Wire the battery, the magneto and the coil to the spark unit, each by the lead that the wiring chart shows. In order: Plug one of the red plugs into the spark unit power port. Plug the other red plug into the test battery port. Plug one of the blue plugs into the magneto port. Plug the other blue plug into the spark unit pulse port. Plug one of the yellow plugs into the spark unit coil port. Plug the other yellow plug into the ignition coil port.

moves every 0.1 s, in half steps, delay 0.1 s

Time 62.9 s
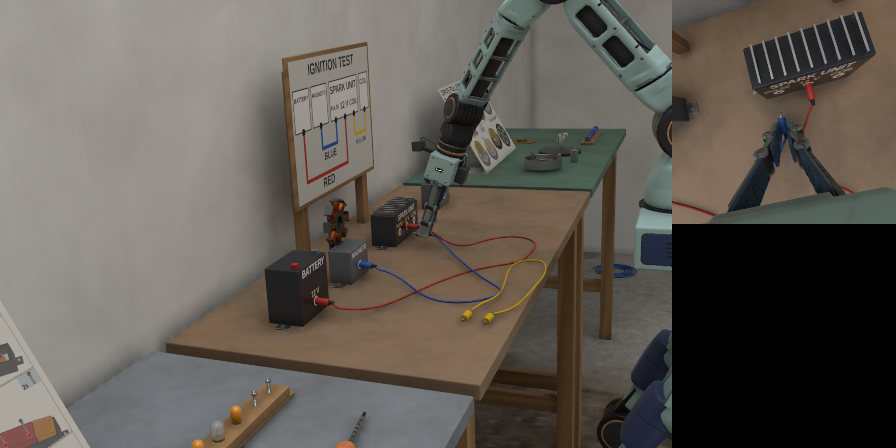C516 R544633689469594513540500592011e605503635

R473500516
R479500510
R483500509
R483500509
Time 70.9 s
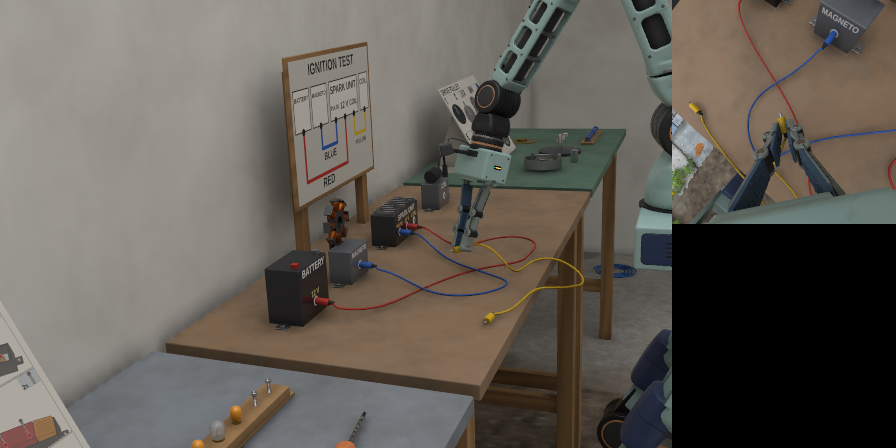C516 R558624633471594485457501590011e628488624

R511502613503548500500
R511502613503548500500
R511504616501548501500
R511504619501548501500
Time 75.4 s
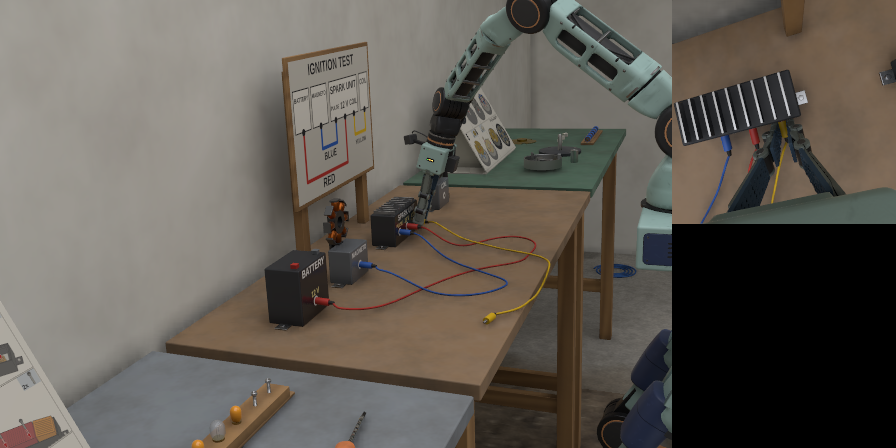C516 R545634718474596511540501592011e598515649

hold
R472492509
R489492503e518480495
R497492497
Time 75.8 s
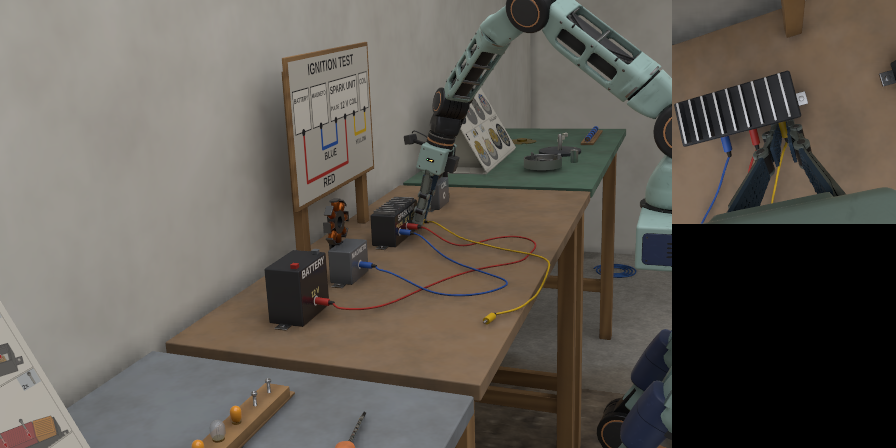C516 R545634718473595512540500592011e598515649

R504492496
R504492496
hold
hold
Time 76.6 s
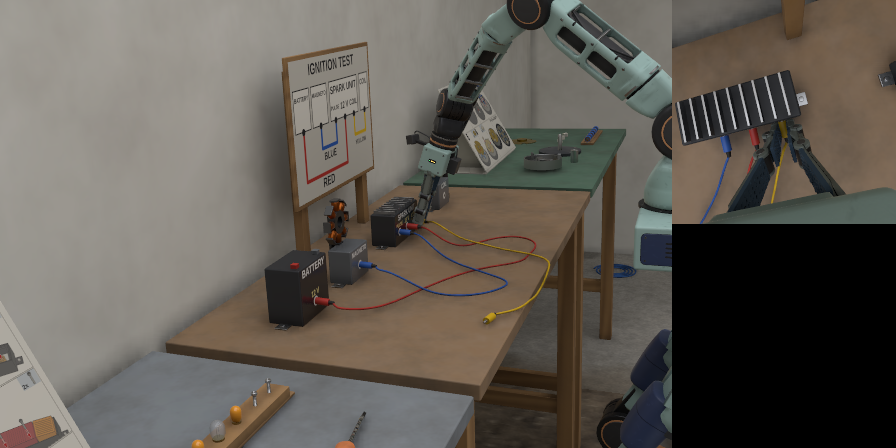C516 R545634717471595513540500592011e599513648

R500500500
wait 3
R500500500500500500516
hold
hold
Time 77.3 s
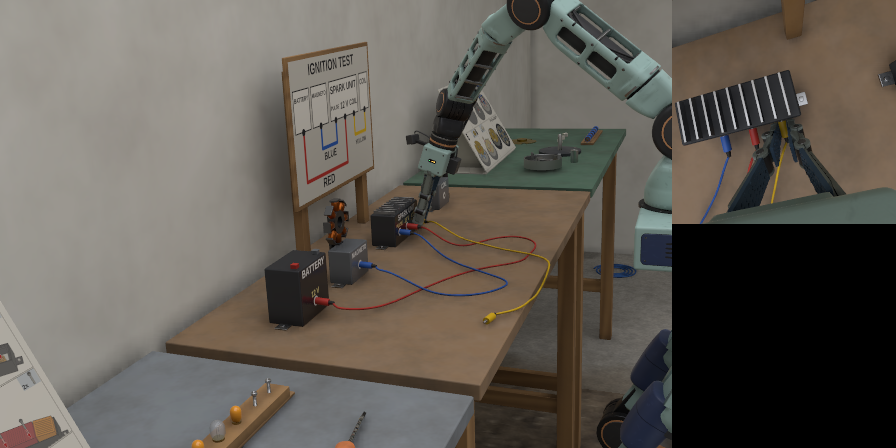C516 R545635717471595513540500592016e599513648

hold
R503494497501500501500
R517472488502500504500
R531450471502498504500
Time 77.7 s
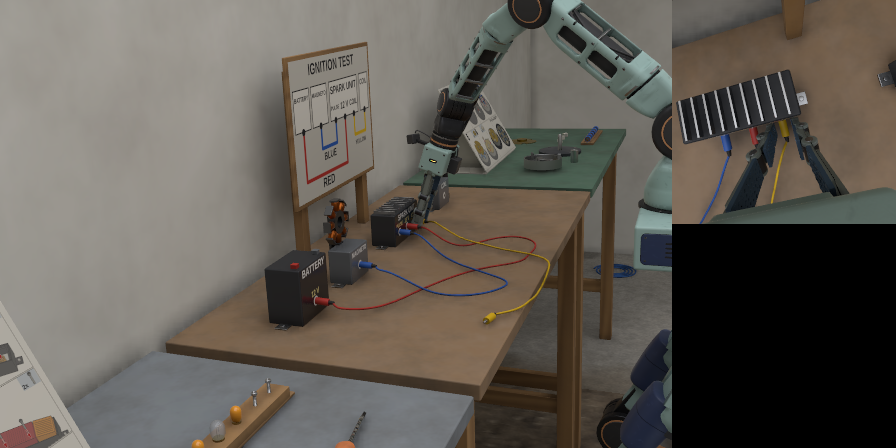C516 R546633717470594514540499592027e600513648

R543442438500492503500
R548448404500482500500
R542466387499474499500
R531482375499466499500
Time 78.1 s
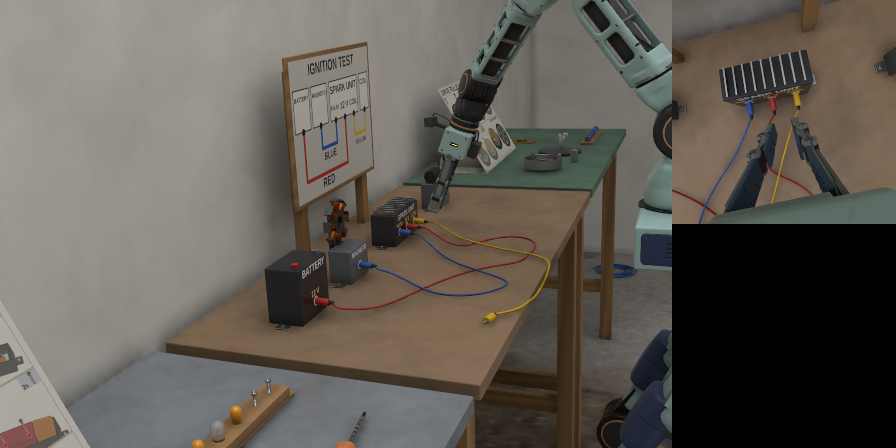C516 R555622702467594512531499595027e612499640

R521494371500460497500
R517498370500454497500
R512498372500452497500
R507500377500452497500
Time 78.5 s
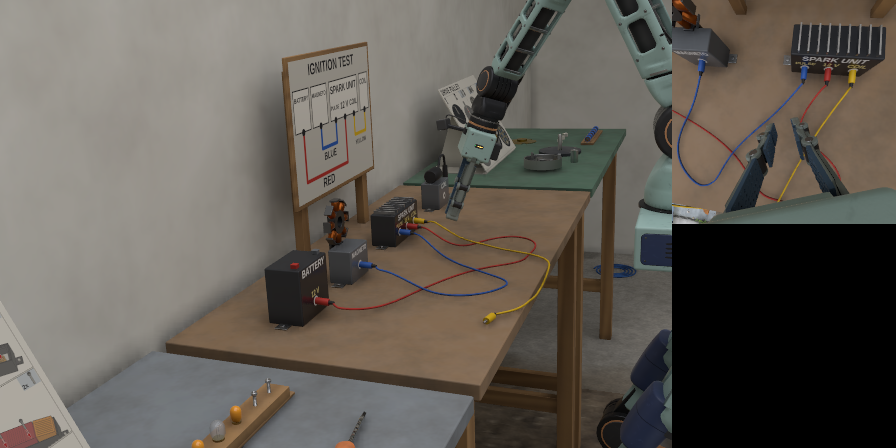C516 R560620674466594502501498600027e626491631

R506502373499450499500
R504502374499450499500
R503500375499448499500
R502500377500450497500
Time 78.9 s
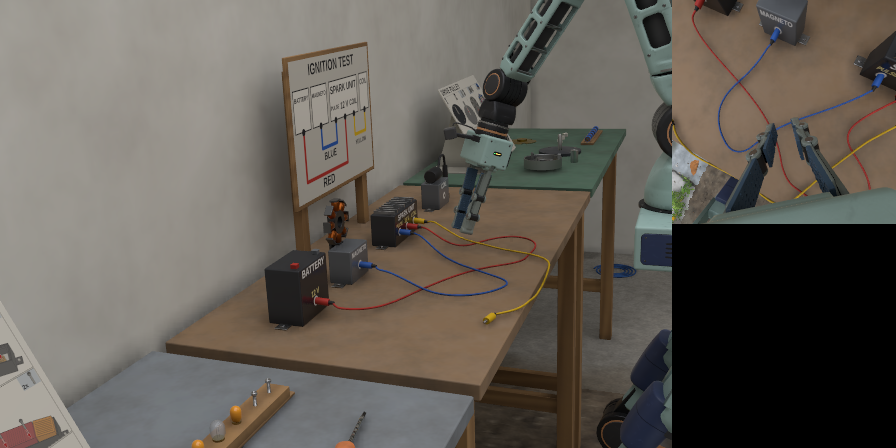C516 R562620643469594488459498591027e633487625

R500502376500452497500e499498472
R500504376499452499500
R500506373499454499500
R502508371499456499500
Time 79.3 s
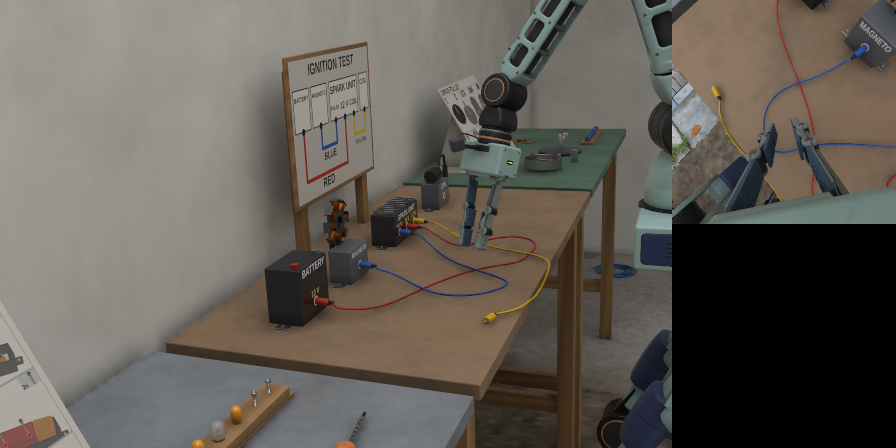C516 R562621619475595480433498574027e634487620

R500510370500460500500
R500514373500466500500
R500516384499476499500
R501516404497484500500
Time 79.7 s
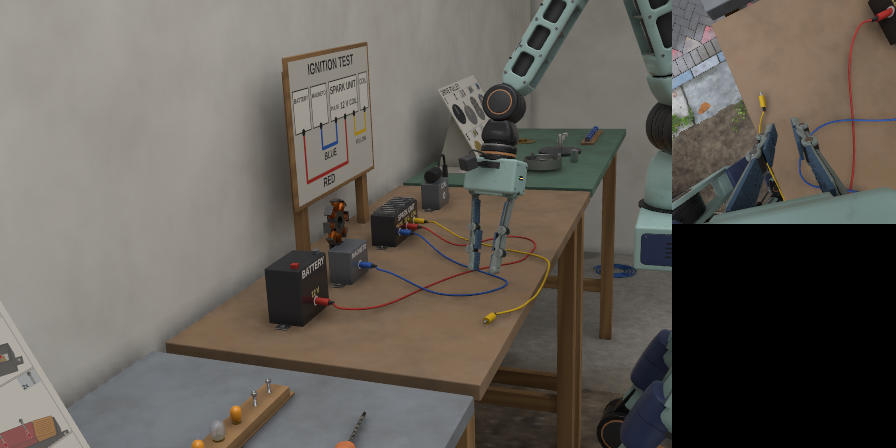C516 R562624591482595475415498552027e630488614

R501514432
R502510460
R500504483
hold
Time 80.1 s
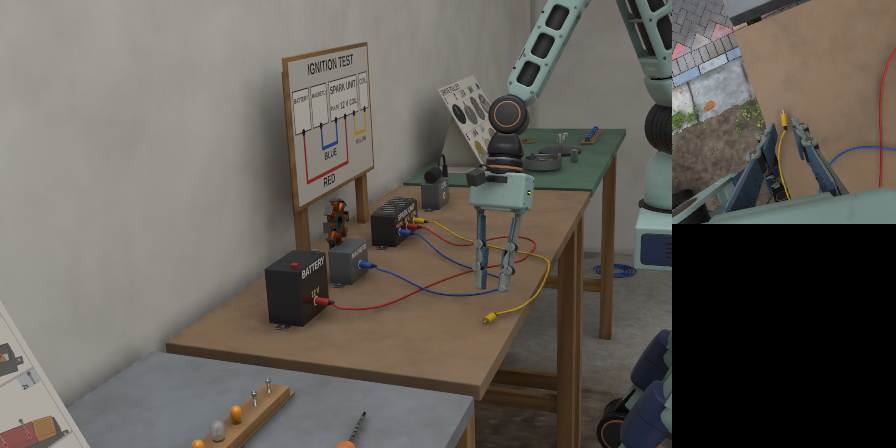C516 R563627578483595474412498548027e625490610

R499500501500500500500
hold
R500500500
R500504500500502500500
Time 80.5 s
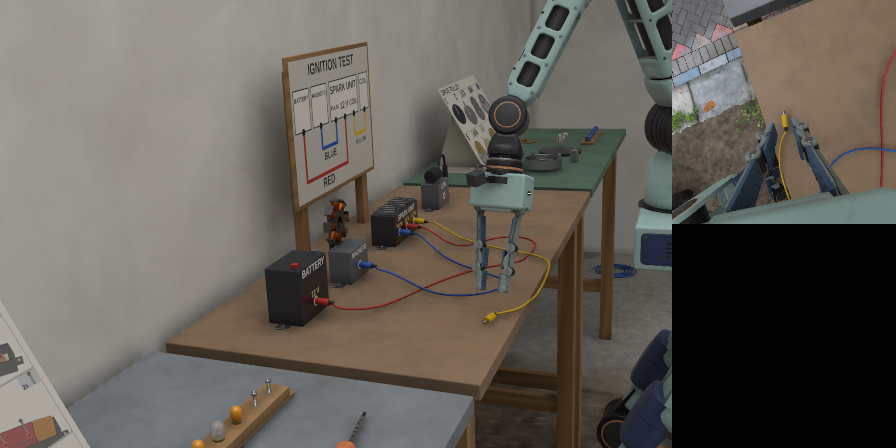C516 R563627578483595474412498548027e625490610

R497524497499510499500
R496544496498518496500
R496550496500514497500
R498544496500508500500
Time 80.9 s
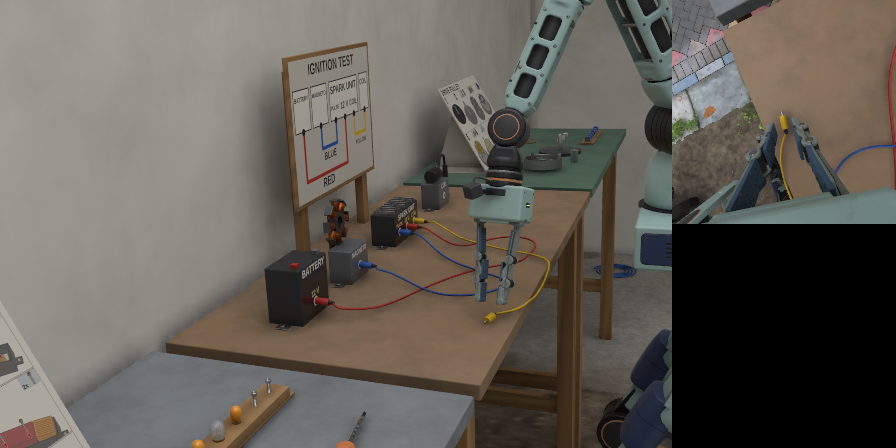C516 R562634577483595474417500556027e618493609

R500532500
R500520500
hold
hold
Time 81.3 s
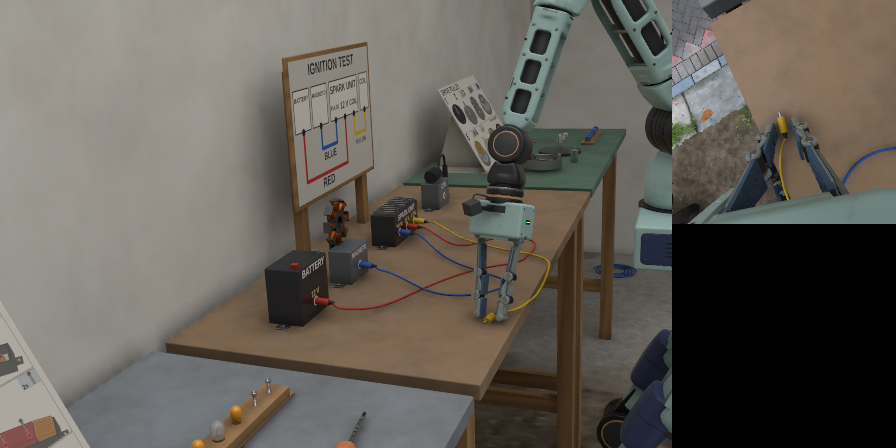C516 R562639577482595475418500558027e613495610

R500504500
R500504500500500500490
R500504500500500500490
R500506500499500499490
R499504499499500499483
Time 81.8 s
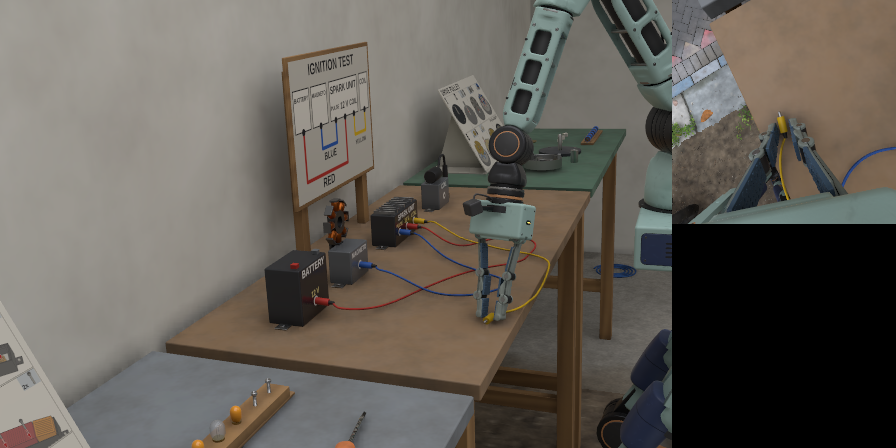C516 R562639577482595475418500558016e613495610

hold
R503504497
hold
hold
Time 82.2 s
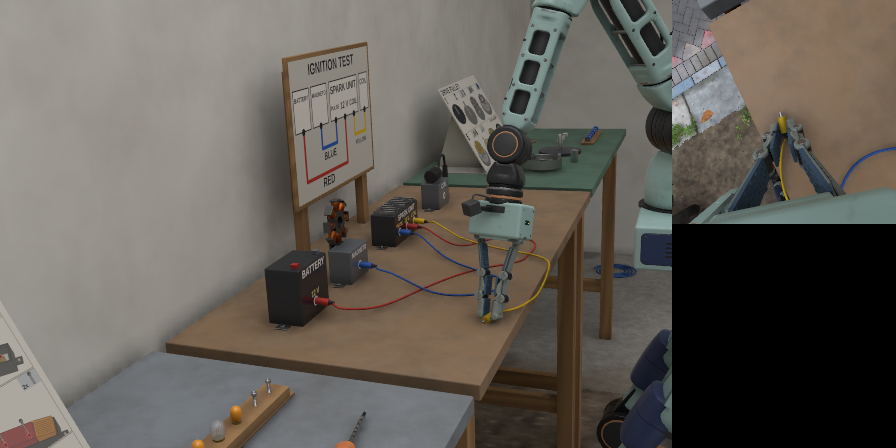C516 R561639577482595474418500558012e613496611

hold
hold
R504480504e525488488
R506458520500500500500
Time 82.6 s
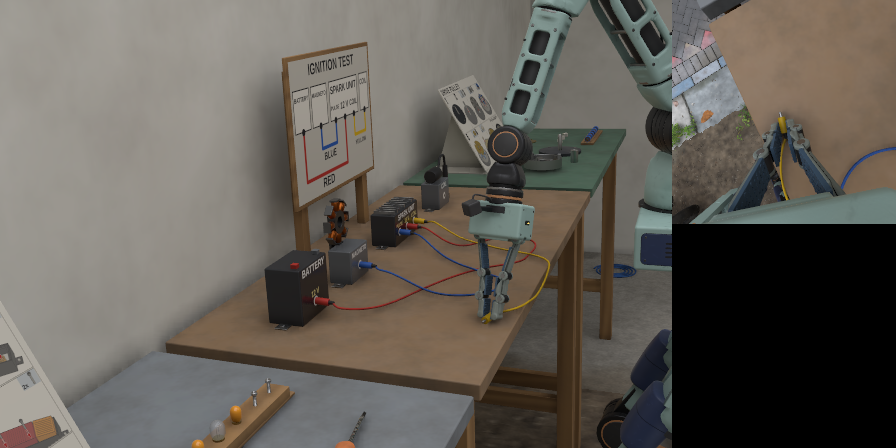C516 R561639577482595474419500558011e613496611

R510446556500508500500
R516450593500514500500
R518462614500518500500
R519478621500522500500
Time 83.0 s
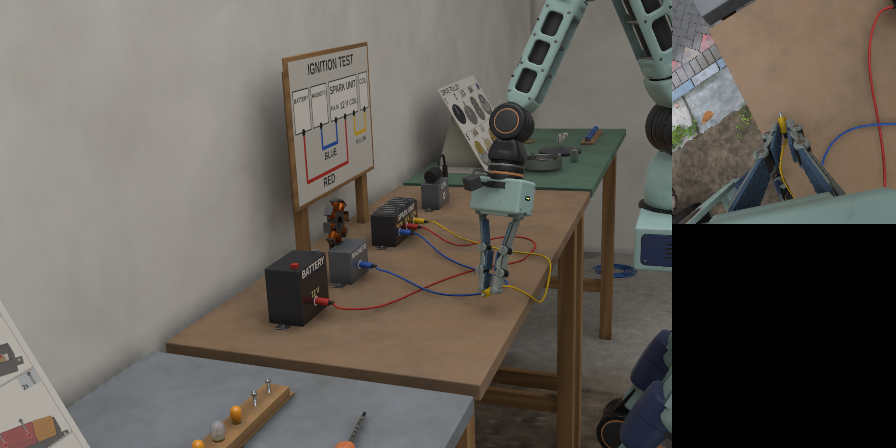C516 R564629588480595475422500562011e626489613

R519490621501524499500
R519494621501524499500
R521496623501526499500
R521498623500528500500
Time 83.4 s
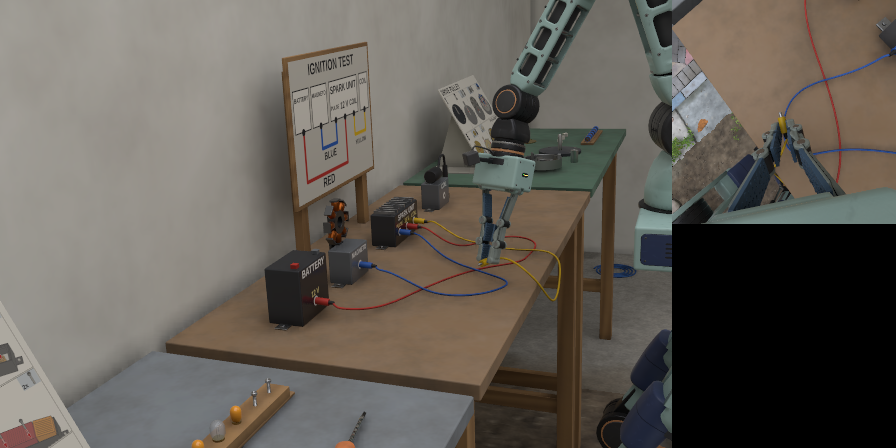C516 R568625619476595479435500576011e634487622

R519500621500530500500
R520500624501532499500
R520500624503532500500
R519500621503532500500e486506523
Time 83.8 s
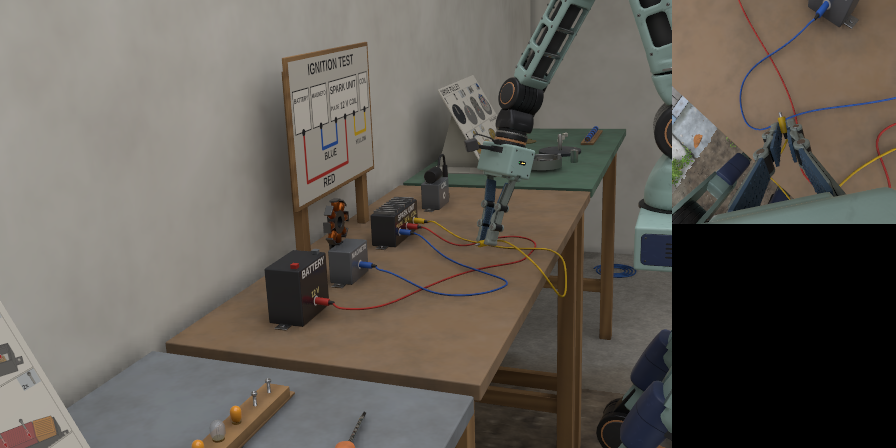C516 R572625643472595484452501588011e635487627

R518500623501534499500
R517500621501532501500
R518502623501532501500
R520500624501534501500
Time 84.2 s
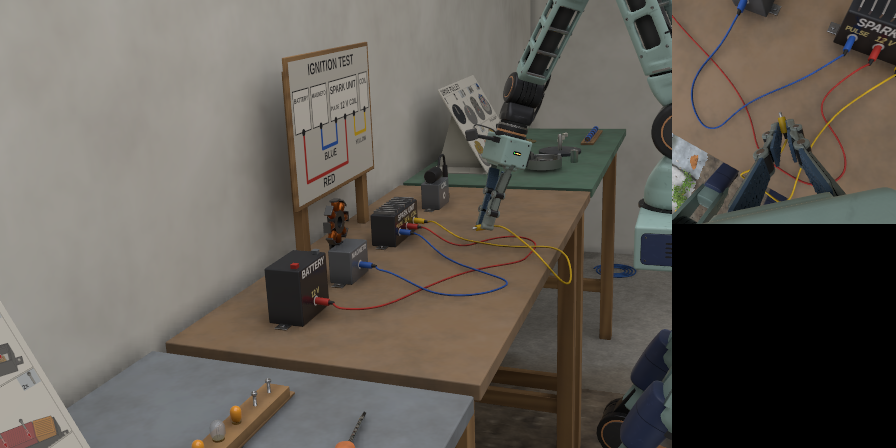C516 R576625669469595491475501597011e632489634

R518502623503534500500
R518502626503532500500
R517502624500530500500
R517502624501530501500e470532549
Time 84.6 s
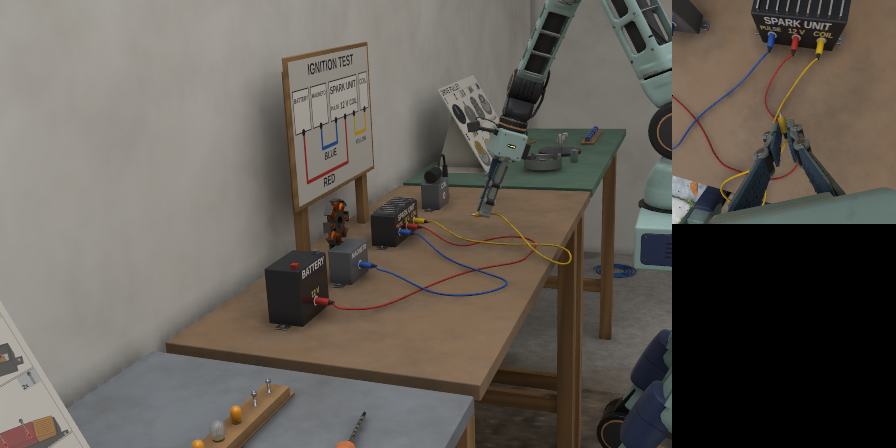C516 R580625697467594500499500600011e627493643

R515504626501530501500
R514506624501528501500
R514508627503526500500
R511508624503524500500
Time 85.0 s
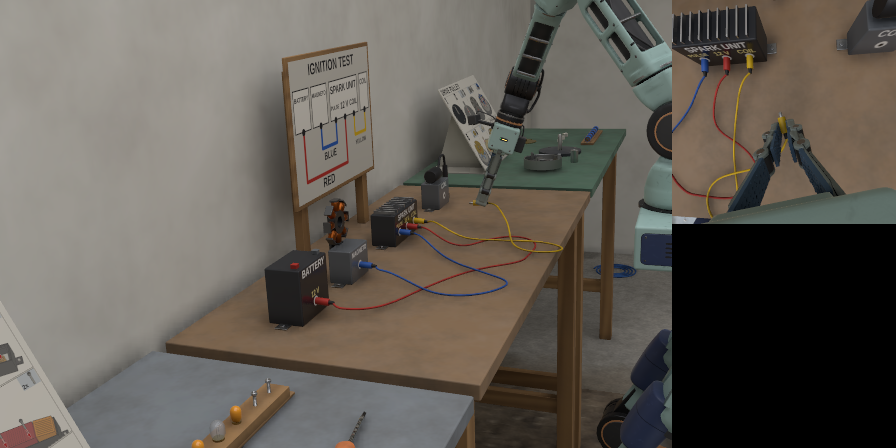C516 R584626724468594506521501598011e620501655

R508510621501522501500
R504514617503518503500e481564563
R498520606503512503500
R489520587503508500500
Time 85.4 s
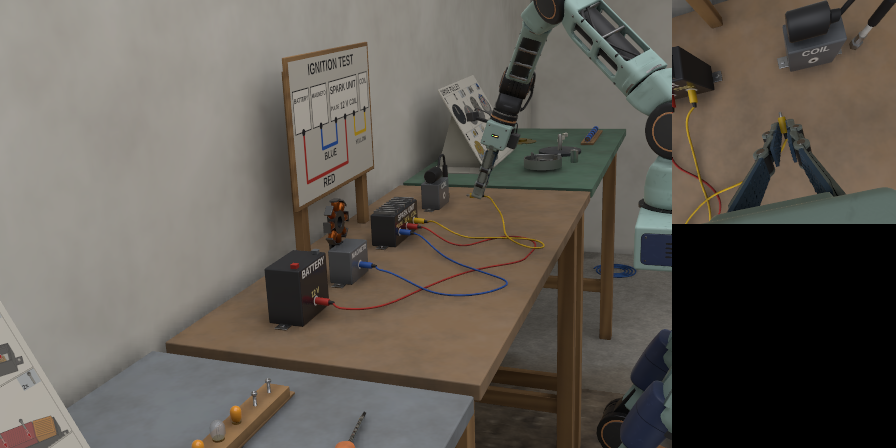C516 R586629754469594512537501593011e615518673

R486518555
R484514529
R487508510
R492504503
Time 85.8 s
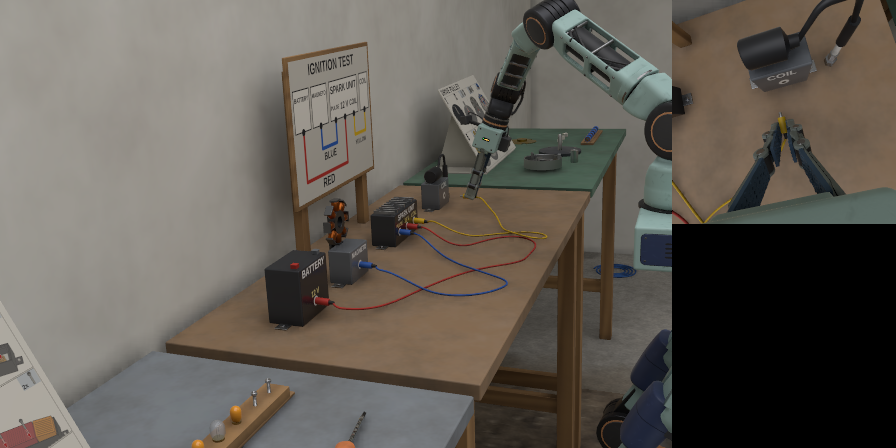C516 R583633764470594513540500592011e613525678

hold
hold
hold
R492502514499502501500
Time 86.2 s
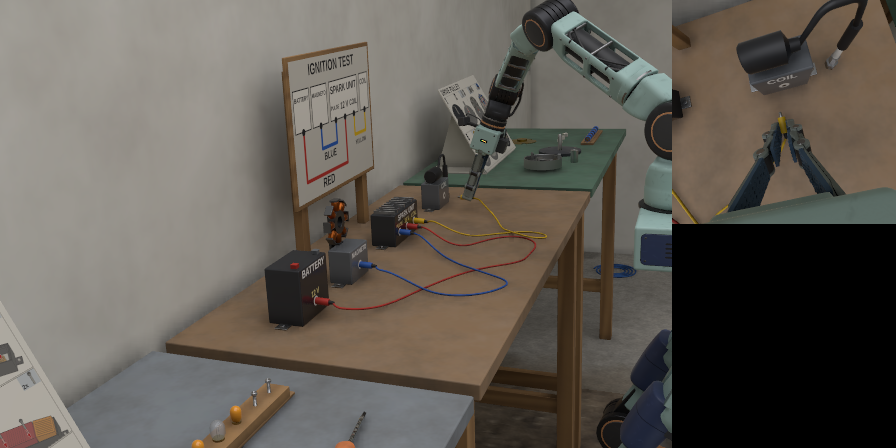C516 R582633765469594513540500592011e613526678

R484504526
R478504532
R475502529501500501500
R476500522
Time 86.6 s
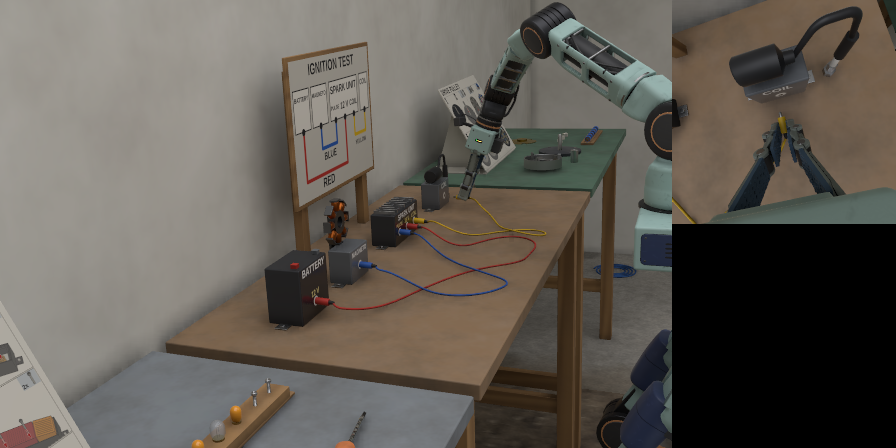C516 R578634770469594513540501592011e612532682

R479500516
R482500510
R483500509
R483500506
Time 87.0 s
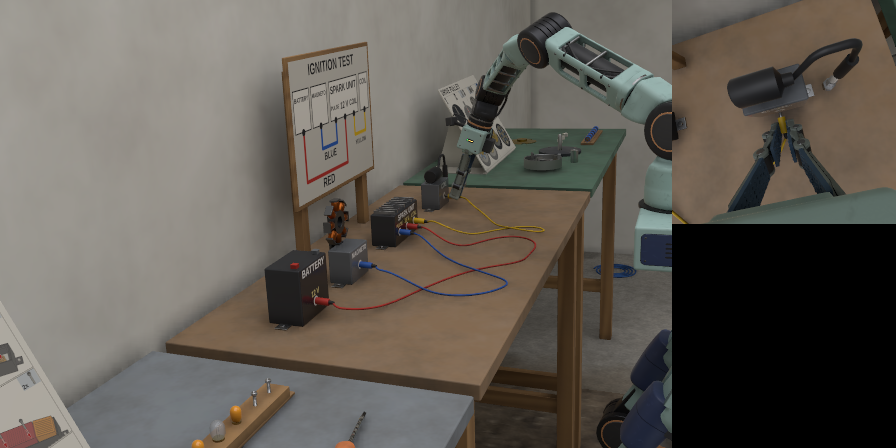C516 R574634773469594513540500591011e611535683

R479500508
R473500510
R469500512
R464500515
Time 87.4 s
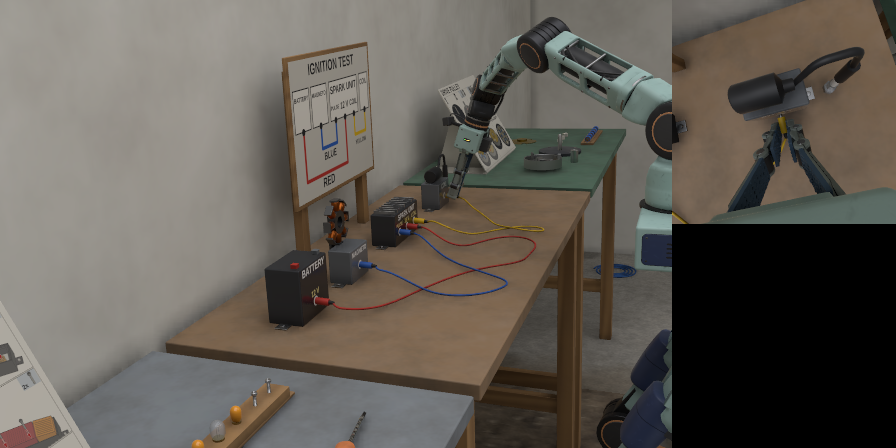C516 R573634773470595512540501591011e611538684

R458502518
R452502521
R452502521
R451504519
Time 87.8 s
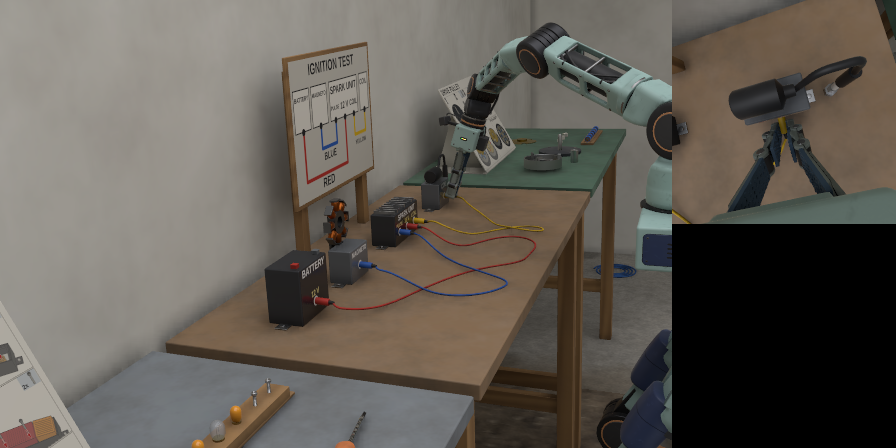C516 R572633774472596511540501592011e610542686

hold
hold
R471504511
R489504503
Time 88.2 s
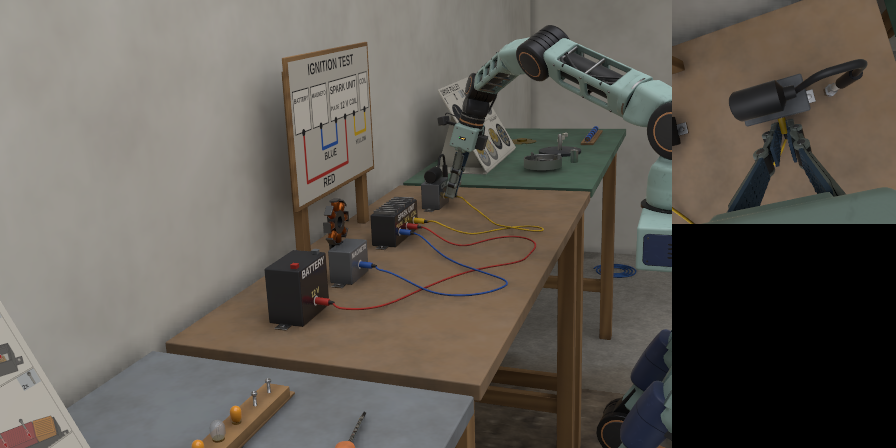C516 R572633774473596511540501592011e610540685

R497504497
R503504494
R503504494
hold
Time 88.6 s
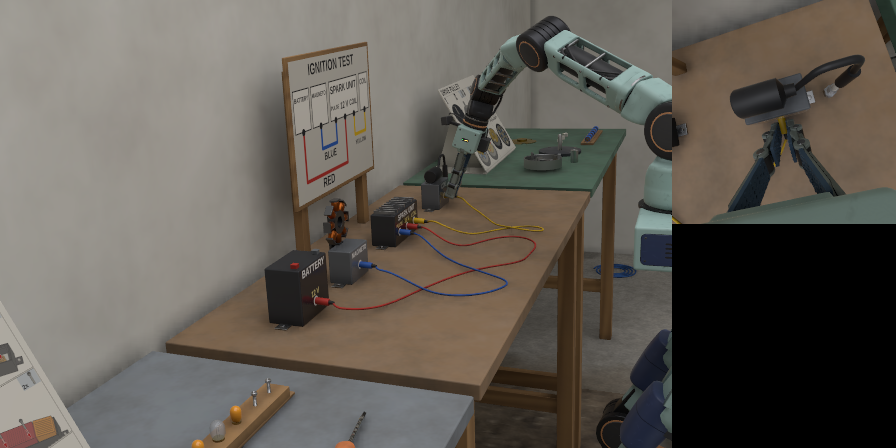C516 R572633774469594514541500591011e611536684

hold
R500500500500500500500
hold
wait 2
R503500500500500500516
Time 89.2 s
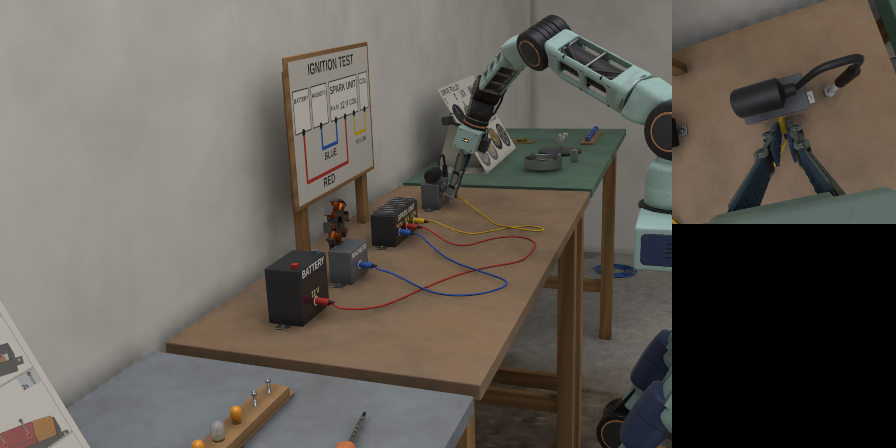C516 R572633774468594514541500591011e611536684

hold
hold
hold
R503494497
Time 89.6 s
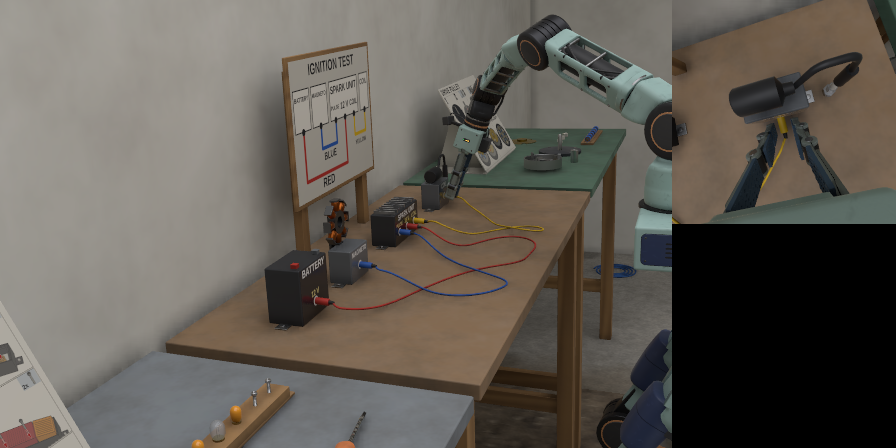C516 R573633774469594514541500591027e611536684

R515478490499500499500
R532456484
R548430479499500499500
R557418475497500497540
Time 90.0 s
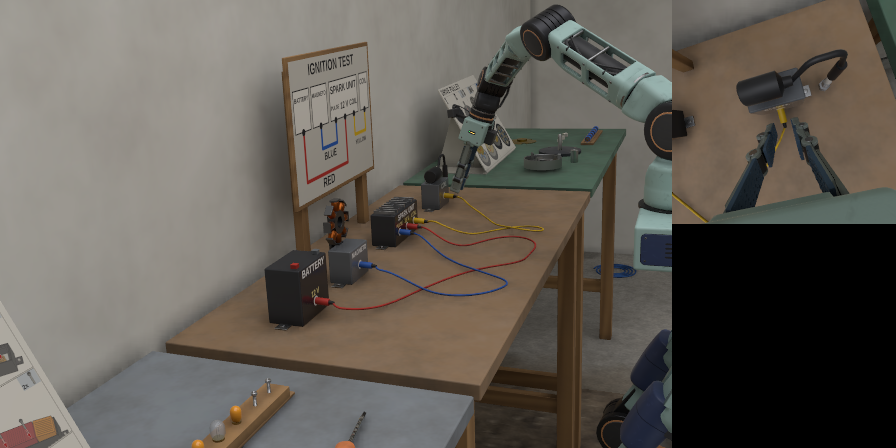C516 R577627771469594514541500591027e613531682

R564414470497498497540
R566420469497498497540
R563428472497500497538
R549446478497500497500e516466474
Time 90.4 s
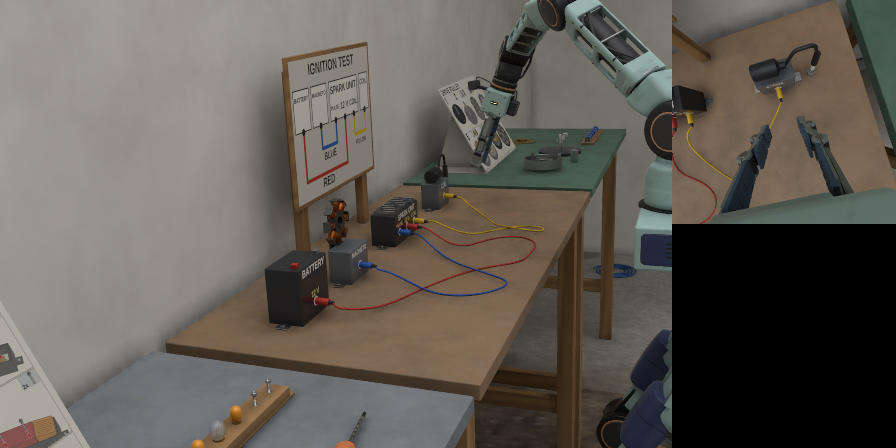C516 R591609765470595513540500591054e620516674

R534462485
R520480491
R510492498
hold
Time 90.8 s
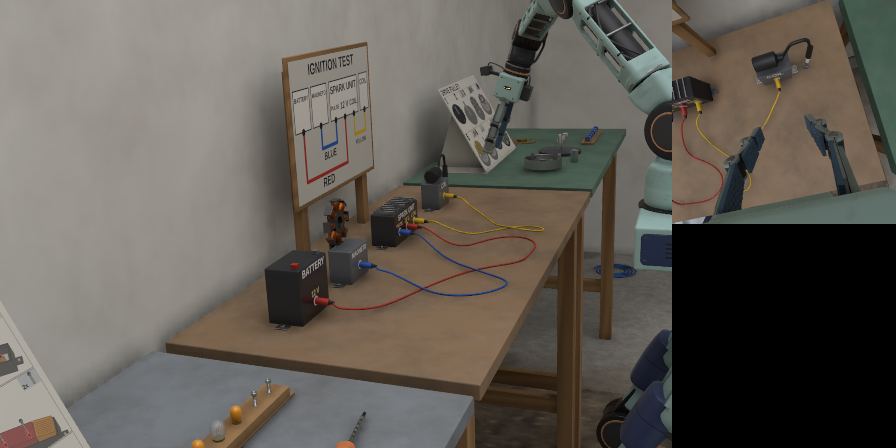C516 R598601762471595512540501591073e623510670

hold
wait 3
R497500500
hold
hold
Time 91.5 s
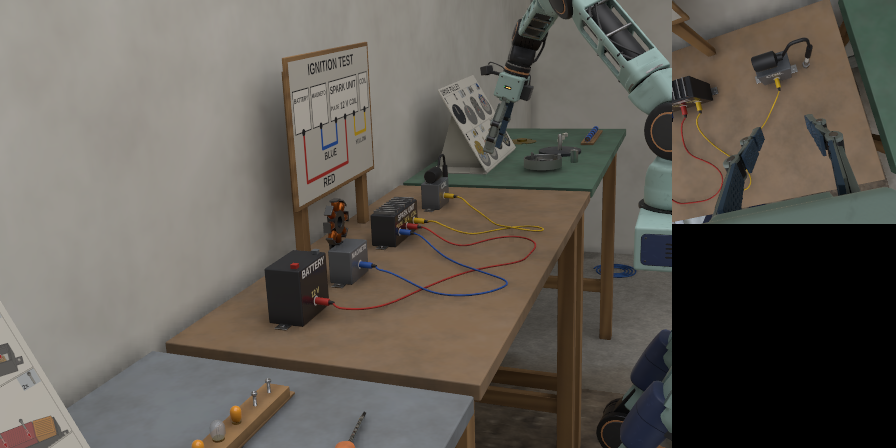C516 R598601763472595512540501591073e623510670

hold
hold
hold
hold
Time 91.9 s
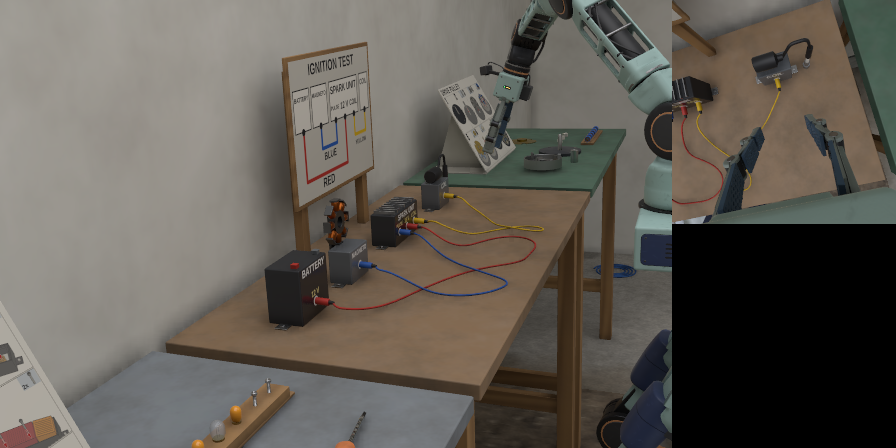C516 R598601763472595512540501591073e623510670

hold
hold
hold
hold
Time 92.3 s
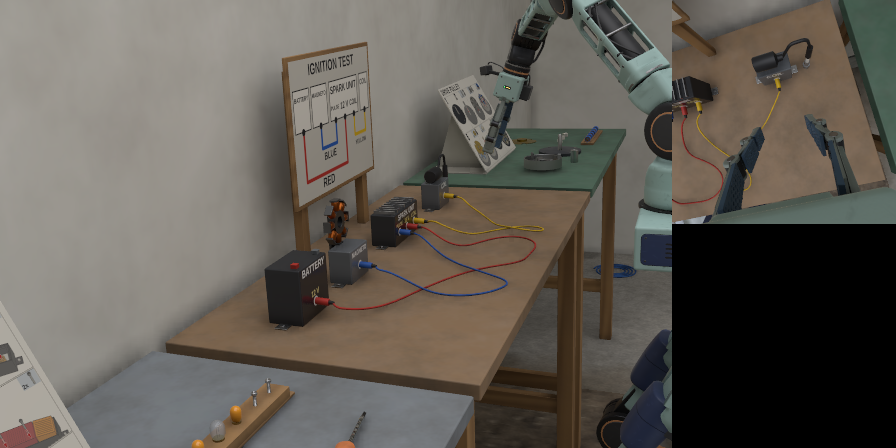C516 R598601763472595512540501591073e623510670

done
